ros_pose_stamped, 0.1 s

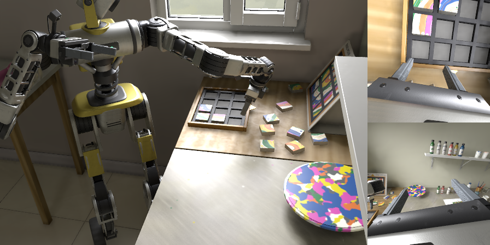R 432 -43 532, 65 76 -7, 74 -60 31, 110. L 190 538 70, -21 -25 -95, -76 66 0, 76. Base. Camera 1419 -150 946, -79 26 -56, 35 94 -6
right_pose: {position: {x: 0.4321, y: -0.0430, z: 0.5321}, orientation: {x: -0.608, y: -0.407, z: -0.657, w: 0.184}}
right_gripper: {position: 0.1100}
left_pose: {position: {x: 0.1899, y: 0.5378, z: 0.0701}, orientation: {x: 0.409, y: -0.897, z: 0.068, w: 0.150}}
left_gripper: {position: 0.0762}
base: {forward: 0.0000, left: 0.0000, turn_left: 0.000}

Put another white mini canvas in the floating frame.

left_pose: {position: {x: 0.1980, y: 0.5551, z: 0.0701}, orientation: {x: 0.333, y: -0.928, z: 0.059, w: 0.158}}
base: {forward: -0.0002, left: 0.0000, turn_left: 0.000}
